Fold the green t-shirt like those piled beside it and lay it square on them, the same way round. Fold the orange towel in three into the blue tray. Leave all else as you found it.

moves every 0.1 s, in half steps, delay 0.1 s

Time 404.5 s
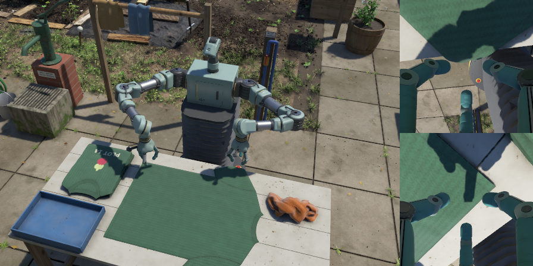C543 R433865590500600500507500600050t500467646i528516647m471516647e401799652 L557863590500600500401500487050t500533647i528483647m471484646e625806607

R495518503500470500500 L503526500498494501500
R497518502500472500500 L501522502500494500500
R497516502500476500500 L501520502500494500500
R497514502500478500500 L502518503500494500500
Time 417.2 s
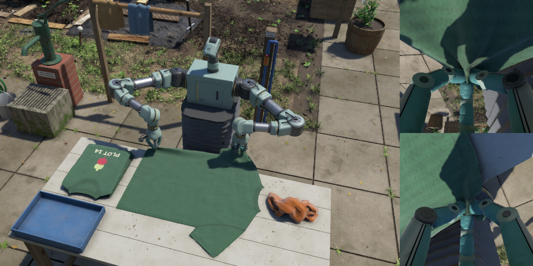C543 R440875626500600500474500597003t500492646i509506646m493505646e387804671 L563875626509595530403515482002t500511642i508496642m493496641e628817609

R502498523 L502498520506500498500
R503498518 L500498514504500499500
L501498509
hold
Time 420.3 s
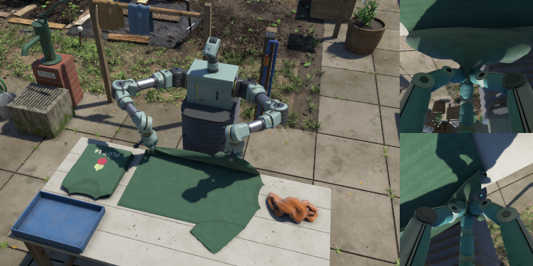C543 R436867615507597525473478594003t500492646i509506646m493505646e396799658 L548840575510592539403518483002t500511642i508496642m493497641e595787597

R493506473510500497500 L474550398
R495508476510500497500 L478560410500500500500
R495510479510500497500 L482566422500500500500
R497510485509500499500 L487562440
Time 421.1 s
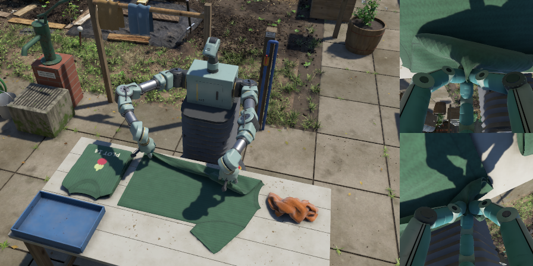C543 R435870608509593535473468591003t500492646i509506646m493505646e401800651 L542857550511591540403519484002t500511642i508496642m493497641e563800592

R499508498504500499500 Le456534504
hold
hold
hold
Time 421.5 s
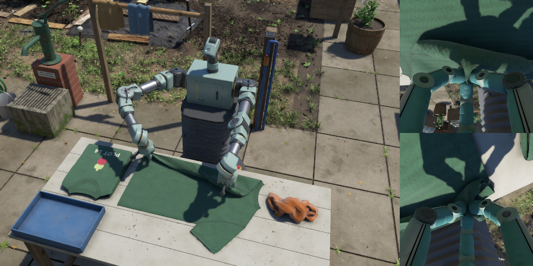C543 R434872607510592538473466590003t500492646i509506646m493505646e403801649 L540860548511591539403519484002t500511642i508496642m493497641e553807593

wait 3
R501496502
hold
L508494514e527486493
R502496503498500501500 L509486520498500501500e570458495
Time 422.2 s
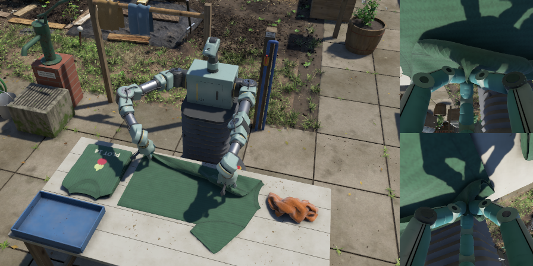C543 R434872607510592538473466590003t500492646i509506646m493505646e403801649 L541860548511591539403519484002t500511642i508496642m493497641e553807593

R503494508 L511470534494500502500e614432495
R504490509494500502500 L514454547491500504500e630428504
R505488514494500502500 L514444558488500504500e623434511
R506486515491500501500 L517434566486498505500
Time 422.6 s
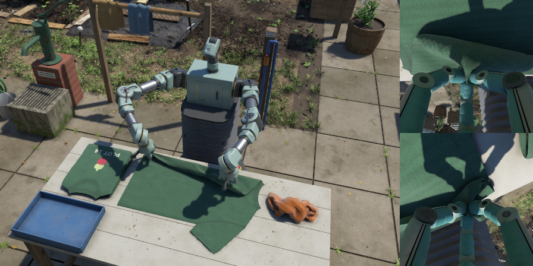C543 R435871608509593536473468591003t500492646i509506646m493505646e401801651 L543854553510593535403517483002t500511642i508496642m493497641e575795592

R504486517491500501500 L518430573486498505500
R504488519491500501500 L519432575486498505500
R506488518491500501500 L519438575488500504500
R505488521491500501500 L518444571490500503500
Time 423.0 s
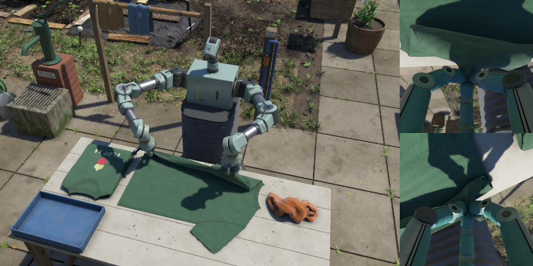C543 R435869611508595531473472592003t500492646i509506646m493505646e399800654 L546844564507596527403513481002t500511642i508496642m493497641e593786597

R504488519492500503500 L518448571492500503500
R505488521492500503500 L518454571492500503500
R506488523492500503500 L518460571492500503500
R507490524491500501500 L517468566494500502500
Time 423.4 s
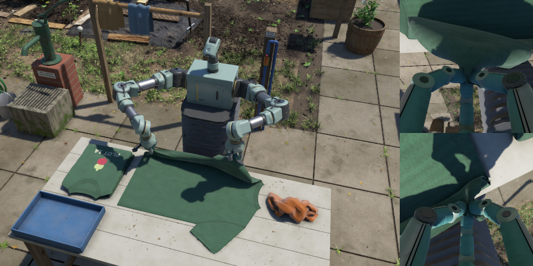C543 R436868613507596527474475593003t500492646i509506646m493505646e397799657 L548837574506597523402510481002t500511642i508496642m493497641e602783600

R506494523491500501500 L516476560494500502500
R505498521 L513488552496500501500
R505500521496500501500 L511496546496500501500
R505504521496500501500 L510504542496500501500
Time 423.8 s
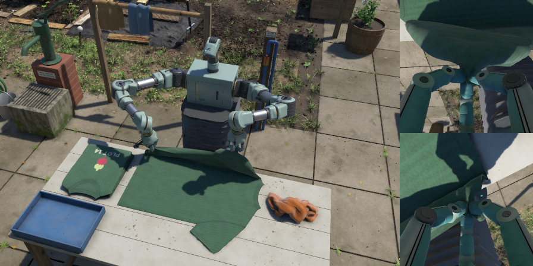C543 R437867616506597523474480594003t500492646i509506646m493505646e394799660 L551833583505598519402509480002t500511642i508496642m493497641e610782604

R504506519496500501500 L508508536496500501500
R504506517497500502500 L508510529
R503504510 L506512518498500501500
R501502504 L501514504
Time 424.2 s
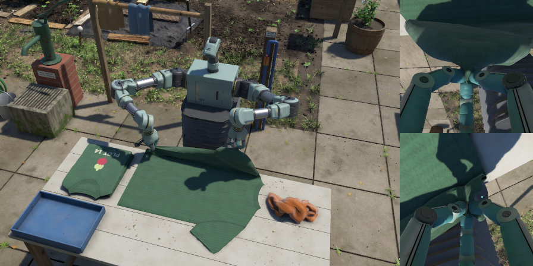C543 R438869619505598521474481595003t500492646i509506646m493505646e393800663 L553835589505598517402508480002t500511642i508496642m493497641e615784606

R499502498502500499500 L499518491
R498502494504500499500 L494522477
R497502492506500498500 L491524467
R499500491506500498500 L489528461
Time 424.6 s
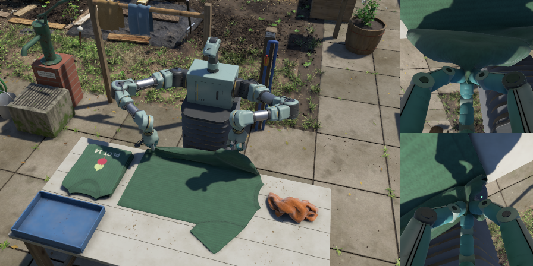C543 R437869619506597522474480594003t500492646i509506646m493505646e393800662 L552838587504598517402508480002t500511642i508496642m493497641e614785605

R497500490508500497500 L489532456
R497502490508500497500 L489536454
R496504488509500499500 L490542451500500500500
R496506488509500499500 L486548446
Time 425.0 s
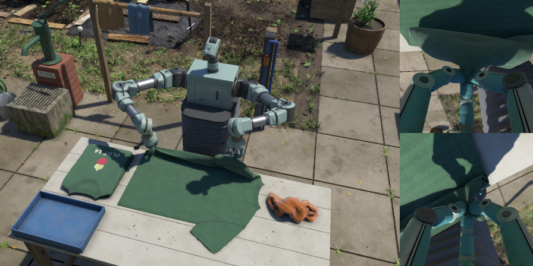C543 R437870616507596527474476593003t500492646i509506646m493505646e395801659 L550845578504598517402508480002t500511642i508496642m493497641e609789602

R498506487510500497500 L487554443502500499500
R498506487510500497500 L484558440
R498506487510500497500 L484560440504500499500
R496506488510500497500 L484556443
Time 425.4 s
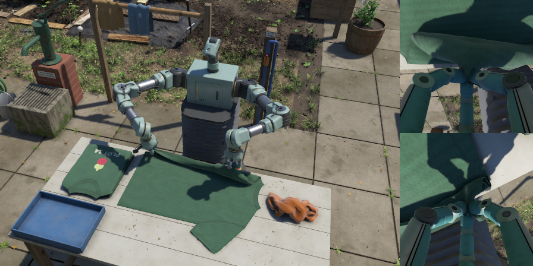C543 R436871614509594532473471592003t500492646i509506646m493505646e397801657 L547853569505598519402509480002t500511642i508496642m493497641e604792598

R496506488510500497500 L486554446
R496504488509500499500 L487552448500500500500
R498504487509500499500 L487550448500500500500
R495504486506500498500 L487548448
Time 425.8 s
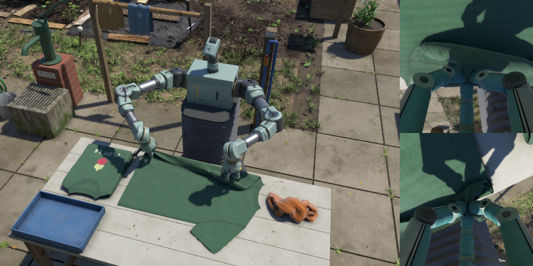C543 R436872612510592538473466590003t500492646i509506646m493505646e400802653 L545863560505598520402509480002t500511642i508496642m493497641e596798595

R496504488506500498500 L487546448502500499500
R496504488506500498500 L488544452
R497504490 L489538461
R499502491504500499500 L494528470
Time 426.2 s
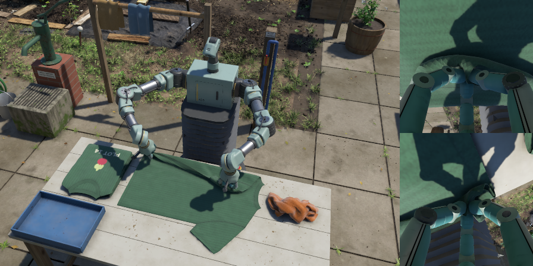C543 R435873610511591541473463589003t500492646i509506646m493505646e402802650 L542871551505597522402510480002t500511642i508496642m493497641e586803592

L496518481
R500500500
hold
hold
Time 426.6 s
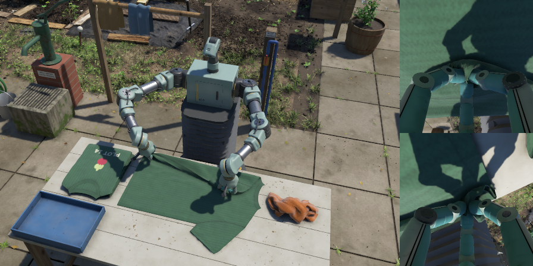C543 R435874609512590542472462588003t500492646i509506646m493505646e404803648 L541874547505597522402510481002t500511642i508496642m493497641e580806591

R501498502 L501498502
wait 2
Rm535479464
R501498502498500501500t500522484i472483475m528483474 L501498502t500484490i479512483m521511483
R500496500496500501500t500500495i493495492m506496492 L501498502498500501500t500502499i498500498m501500498
R500496500492500503500t500479500i515508500m484508500 L500498500496500501500t500519503i517489504m482489504
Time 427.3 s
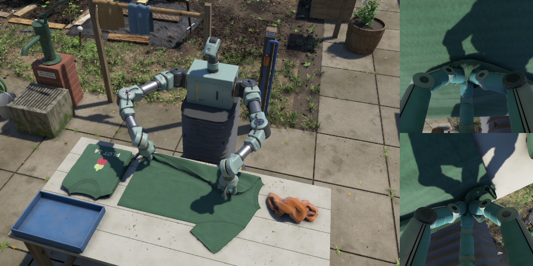C543 R435874609511590542473462588003t500491646i509506646m492505646e404803648 L541874547505598521402510481002t500511643i508496642m493497642e580806591

R499496498490498503500t500475501i520511501m478512501 L500496500494500502500t500522504i521486505m478486505
R500496500488498504500t500476503i523513503m476514503 L500496500491500501500t500520504i521487505m479487505
R500496497487500502500t500491501i511506501m488507501 L499496498491500501500t500508502i510494502m490494502
R500494497485500503500t500499500m497502500 L499496498491500501500
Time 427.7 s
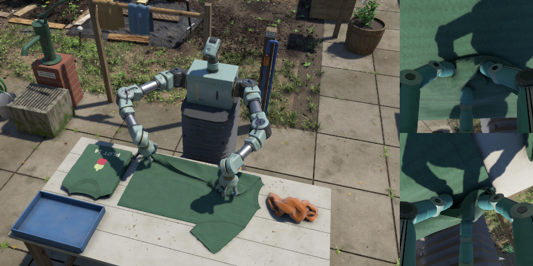C543 R434874608510592538472466590046t500468646i526515646m474515646e402802649 L541874547505598519402509480045t500532646i525485646m474485646e582806591

R499496496485500503500i498499500m503499500 L498496497492500503500t500499500
R499496496485500503500t500509498i489494497m512494497 L500496497491500504500
R499496496485500503500t500515495i480489492m520489492 L500496497490500503500
R500494497485500503500t500499501i502501501m498501501 L500498497490500503500
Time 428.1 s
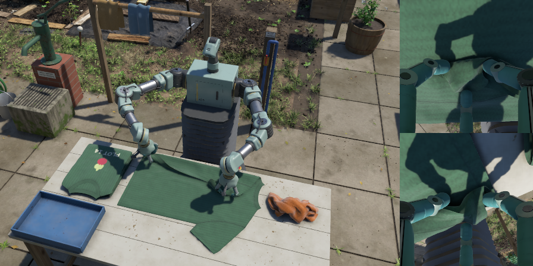C543 R434874607508595530473473592046t500468646i527515646m474515646e400802652 L541874546503599514402506480051t500533647i529483647m471483646e584806592

R500494497485500503500 L499496498491500501500
R499496498485500503500 L499496498492500503500
R499496498488500504500 L500496500494500502500
R499496498490500503500 L500498500494500502500
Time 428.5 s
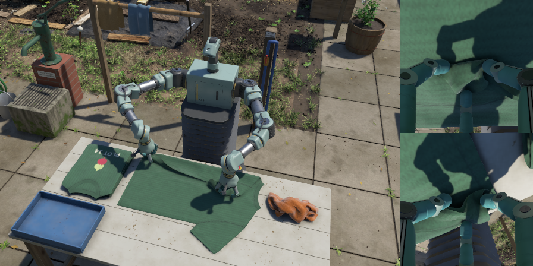C543 R434873606506597522473480594047t500468647i527515646m473515646e398802654 L540874545502600509402504480050t500533647i529483647m471483646e586806592

L500498500496500501500
R500498500496500501500
hold
R501498502
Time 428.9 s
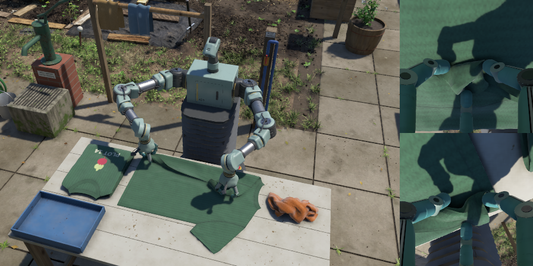C543 R434873605505598518474484595049t500468647i528516647m472516647e397802656 L540874544501600506402503480050t500533647i529483647m471483646e588806592

hold
hold
R500498500494500502500 L502498499496500501500
R500498497488500504500 L498496494492500503500
R500500493481500504500 L498496487488500504500
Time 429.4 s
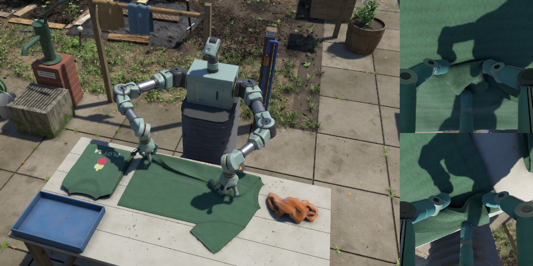C543 R434873605504599516474486595049t500468647i528516647m472516647e397802656 L540874544501600505402502480050t500533647i529483647m471483646e588806592

R499500488477500506500 L496496483485500503500
R497502485477500506500 L497496478483500504500
R496500481479500505500 L494494475483500504500
R495500479 L495494472485500503500
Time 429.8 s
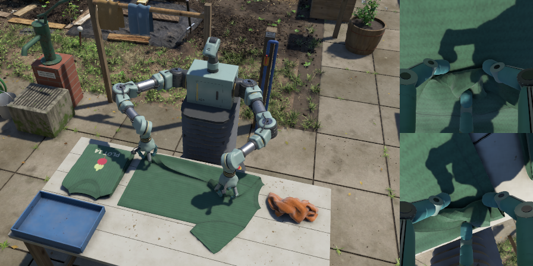C543 R433874602501600504474496596049t500468647i528516647m472516647e395803658 L539874540499600497402498480051t500533647i529483647m471483646e589806592

R494498475 L492494471487500502500
R494498470 L491496470490500503500
R493498466 L491496467490500503500
R492498464 L493494466490500503500
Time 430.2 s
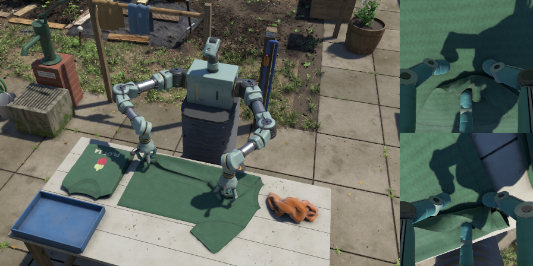C543 R432874597500600500474500597049t500468647i528516647m472516647e395803658 L538873535497599490402495480051t500533647i529483647m471483646e588807592

R492496464 L494492467490500503500
R493496466 L494492470491500501500
R491494467 L494490475492500503500
R491484467 L494484477491500501500
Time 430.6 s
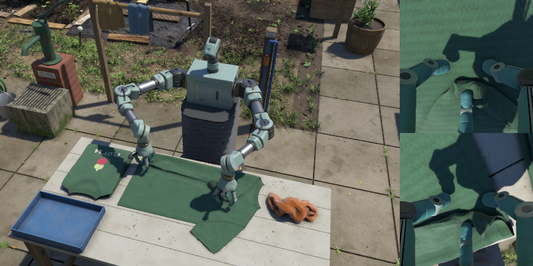C543 R430874591500600500474500597049t500468647i528516647m472516647e398803654 L536873529496599485402493480051t500533647i529483647m471483646e585807592

R491470467 L495472479490500503500
R492452469 L496458481490500503500
R495442472 L497448485490500503500
R495444476 L497450490492500503500
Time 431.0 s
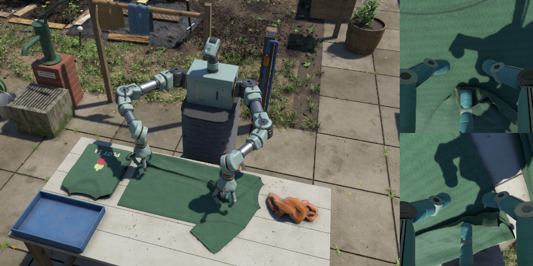C543 R428869586500600500474500597049t500468647i528516647m472516647e401801651 L535868525495598480402491480051t500533647i529483647m471483646e584806592

R497452482 L498458494494500502500
R499470491 L499474496
R499482496
L500494503
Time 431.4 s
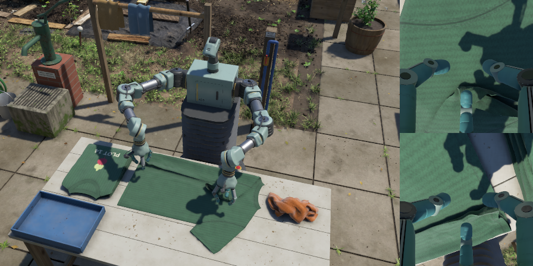C543 R428862582500600500474500597049t500468647i528516647m472516647e404797649 L535862523494597476402489481051t500533647i529483647m471483646e584803592

hold
hold
hold
hold
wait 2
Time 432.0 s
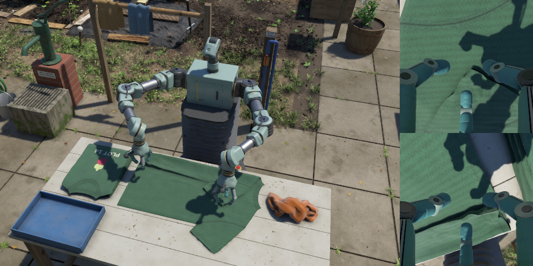C543 R428862582500600500474500597049t500468647i528516647m472516647e404797649 L535862523494597476402489481051t500533647i529483647m471483646e584803592

hold
B506501495
B515502487
B526503478
B535504470
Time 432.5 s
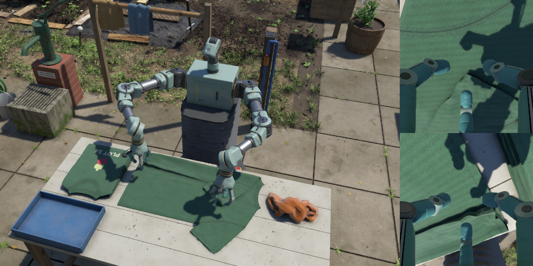C543 R423861581500600499477501597049t500468647i528516647m472516647e402797647 L528861518493597476402489484051t500533647i529483647m471483646e579803585

B542505464
B547506460
B548506459
R502494506 B546505461
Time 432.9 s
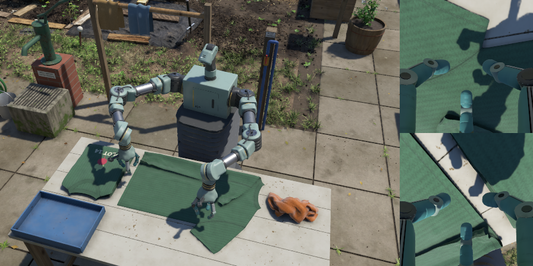C543 R409862574500600500487500599049t500468647i528516647m472516647e395797644 L507862502491597478401489494051t500533647i529483647m471483646e566803567

B542504464
B535504470
B526504477
B515502487
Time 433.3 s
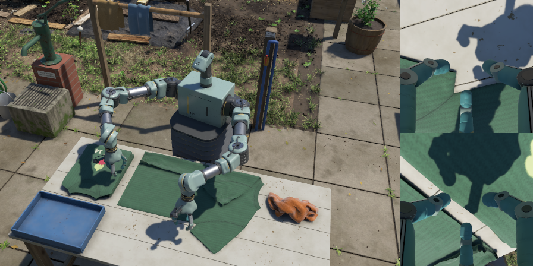C543 R392863569500600500497500600049t500468647i528516647m472516647e384797641 L482863487489597479401489504051t500533647i529483647m471483646e547802543

hold
hold
hold
hold
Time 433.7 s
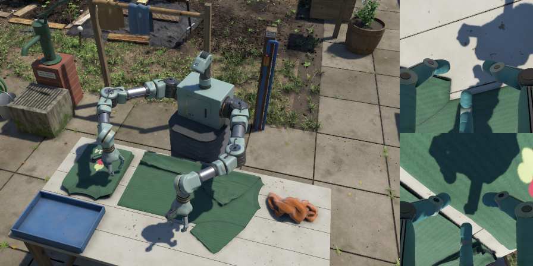C543 R391861570500600499498501600049t500468647i528516647m472516647e384796641 L481861487488597478401489505051t500533647i529483647m471483646e546802542

hold
hold
hold
hold
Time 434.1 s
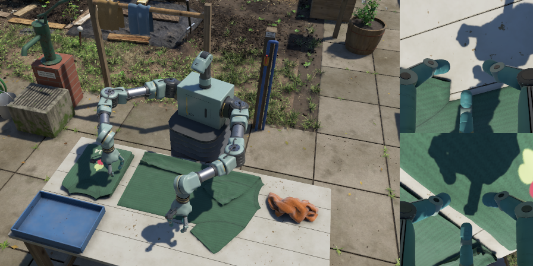C543 R391862569500600500498500600049t500468647i528516647m472516647e384797640 L481862486488597479401489505051t500533647i529483647m471483646e545803542

R504496502 L505496504500498500500t500502500i502499500m498499500
R505496497 L508496501500496500500t500503500
R510498490500498500500 L514498500501492502500i502499500
R514496485 L522496497501488502500
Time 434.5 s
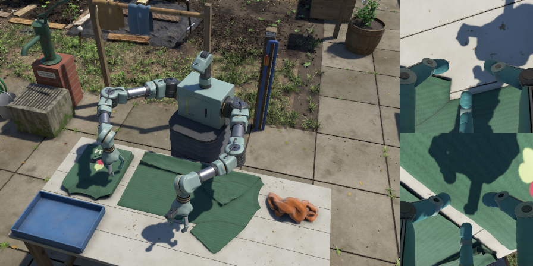C543 R391862569500600500498500600049t500468647i528516647m472516647e384797639 L482862486489597479401489503055t500536647i530482647m469482647e545803542

R518496480 L530496494502484503500
R523494477498498501500 L536494492502480503500
R524494471498496501500 L542494490502476503500
R527494466498494501500 L546494489502472503500
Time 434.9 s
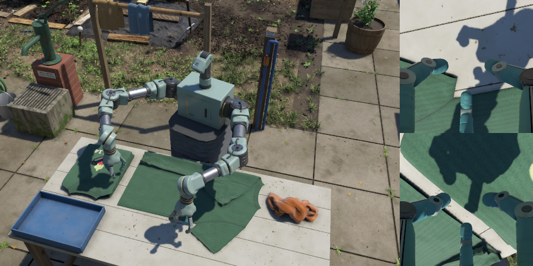C543 R394862565500600500496500600049t500468647i528516647m472516647e386797637 L486862485489597479401487494055t500536647i531482647m469482647e548803541

R529496465 L549494490503468505500
R529496462498494501500 L552496487505464504500
R531498461 L554496486505462504500
R532498458497494500500 L554498486505460504500
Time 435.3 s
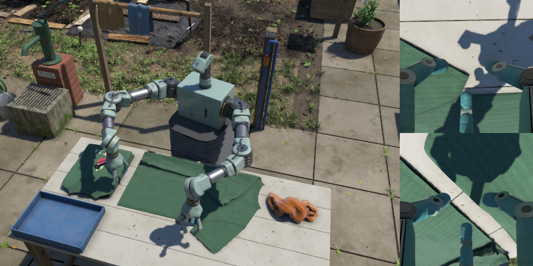C543 R398861559499600499493501600049t500468647i528516647m472516647e390797631 L494861482491597479404486475056t500536647i531482647m469482647e553802541

R532500458497494500500 L554500486503460505500
R530500459498494501500 L554502486505458507500
R528504460498492501500 L552502487505456507500
R528506460 L550504487506454505500
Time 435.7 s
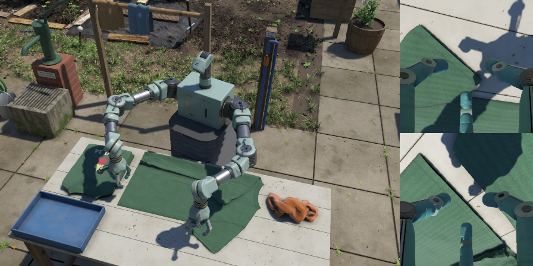C543 R403862551499600498490502599049t500468647i528516647m472516647e396797624 L503862479493598480413484453056t500536647i531482647m469482647e558803541

R527508462498492501500 L548506488506454505500
R525508465497494500500 L544508489506454505500
R521510468497492500500 L539510489506454505500
R520512469497494500500 L535510490506454505500
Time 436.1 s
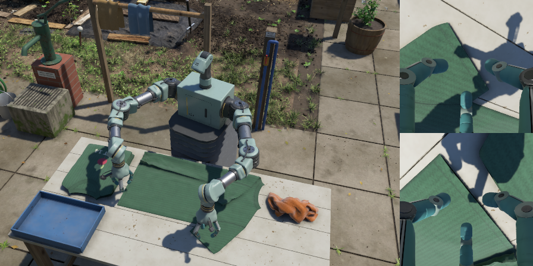C543 R407863544499600498486502599049t500468647i528516647m472516647e402799617 L511864477494598482429483431056t500536647i531482647m469482647e561804541

R516514471498492501500 L532512490506454505500
R514516475498494501500 L529514492503454505500
R511516477498494501500 L524516493503456505500
R511516480498494501500 L523516494503458505500
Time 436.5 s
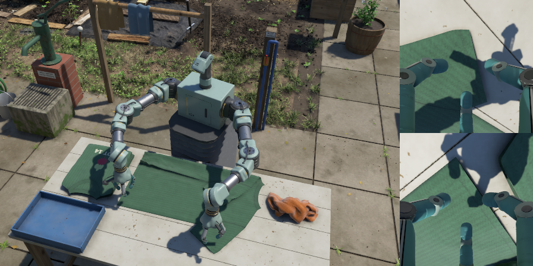C543 R410866539499600497482503598049t500468647i528516647m472516647e407801613 L516866474496599484450484415056t500536647i531482647m469482647e561806541

R507518483498494501500 L518516494503460505500
R507518485498494501500 L514516495505462504500
R504518488497494500500 L510516497505466504500
R503516490 L506514498505468504500
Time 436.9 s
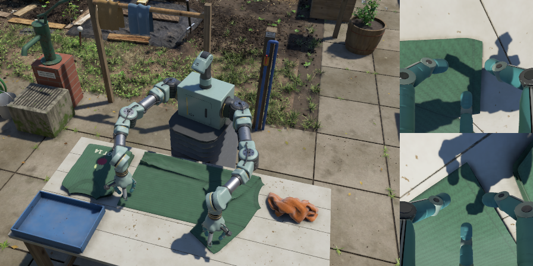C543 R411870535499600496478503598049t500468647i528516647m472516647e413805608 L519870472497599486474486404056t500536647i531482647m469482647e560809541

R501516494497496500500 L504514499502472503500
R502514496498496501500 L503512500502474503500
R500512497 L504510502502478503500
R502508499 L502508503501482502500
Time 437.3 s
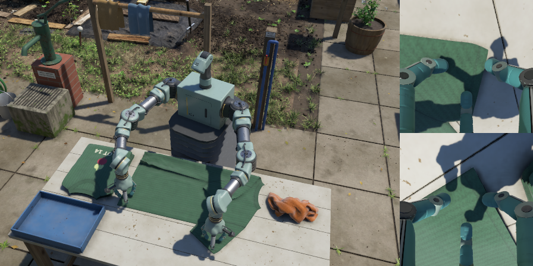C543 R412873533499600495476504597049t500468647i528516647m472516647e414807607 L520873472497599488489488401056t500536647i531482647m469482647e558811540

R500506500498498501500 L502504503501488502500
L500502503500492500500
hold
hold
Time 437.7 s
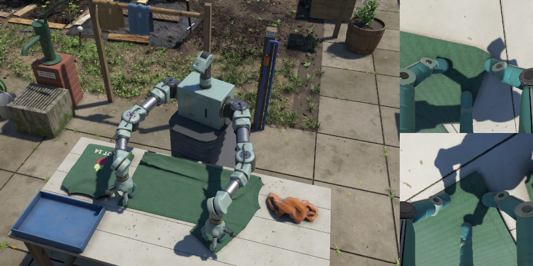C543 R412874533498600495475505597049t500468647i528516647m472516647e415808607 L520874471497599488496488401056t500536647i531482647m469482647e557811540

R499498506
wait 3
L500496507
R499498508 L499496508
L499494508
hold
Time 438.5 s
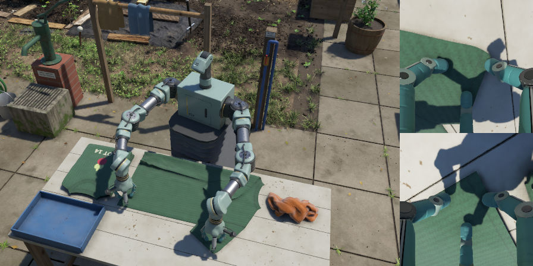C543 R411874533498600495475505597049t500468647i528516647m472516647e415808607 L520874471497599488496488401056t500536647i531482647m469482647e557811540

hold
hold
R502498506 L502498506
R503502505503500498500 L502502506503500500500
R504506502506500498500 L501506504507500500500
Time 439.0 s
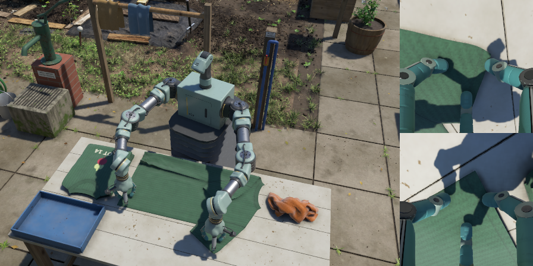C543 R411874533498600495475505597049t500468647i528516647m472516647e414808607 L520874472497599488496488401056t500536647i531482647m469482647e557811540

R503510500508500497500 L499508506510500497500
R503510500508500497500 L498510504510500497500
R502510503506500498500 L499508506508500497500
R503506505 L500506507
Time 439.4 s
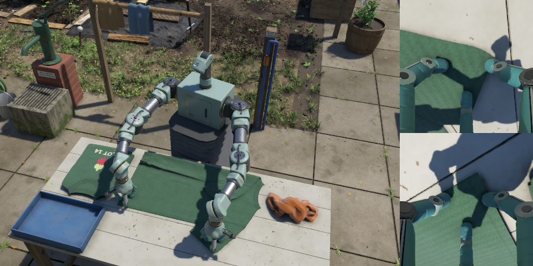C543 R412876532500600499475501597049t500468647i528516647m472516647e420810604 L520876471498600494496494400056t500536647i531482647m469482647e551812541

R503506508 L501504509
R501504509 L501504509
R501506509
hold
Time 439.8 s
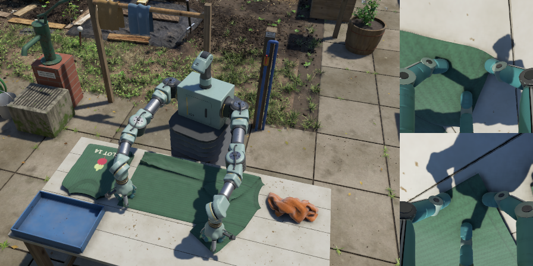C543 R412877532500600500475500597049t500468647i529516646m472516647e424812602 L520877471498600495496495400055t500536647i530482646m469483646e546813541

hold
Rt500505500i497499500m504498500 Lt500495500i497501501m503501500
R503504508t500506500i496498500 L500502510i496502501m504502501
R504504509t500506500m504498500 L501502512503500500500t500494499m504502500
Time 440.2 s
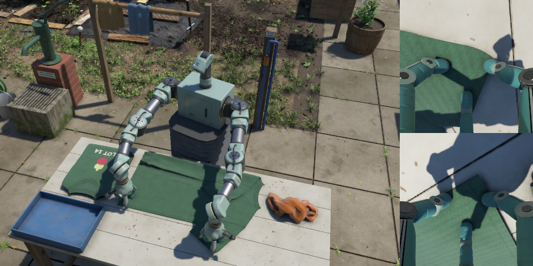C543 R412877532500600500475500597046t500470647i528515646m473515647e424812602 L520877472499600495496495400052t500534647i530483646m470483646e545814541

R505504511t500506499i496498500m504498500 L500502514504500499500t500494500i496502500m505502500
R505504511t500506499i496499500m504498500 L499504516507500500500i495502500m505502500
R505504511t500505500i497499501m504498500 L498502518506500498500t500496500m505502500
Rt500504500i497499500m504498500 L500502517506500498500t500495500i496501500m505502500
